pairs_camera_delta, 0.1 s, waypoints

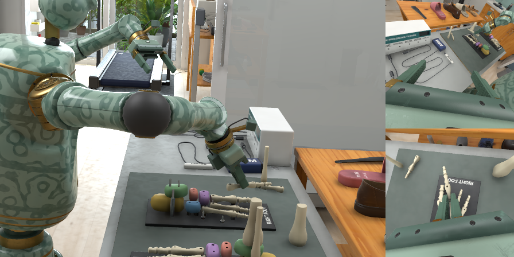R 124 135 1440, 43 79 45, 40 28 -87, 7. L -108 -198 1901, 54 74 -39, -66 8 -75, 110. Base. Camera 635, 6 -96 -28

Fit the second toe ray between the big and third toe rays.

R: position x=-22 y=+6 z=+5 rotation rx=-0.7 ry=+12.5 rz=+3.8 grip=-7 | L: position x=+0 y=+0 z=+0 | base forward=+0 left=+0 turn_left=+0.0
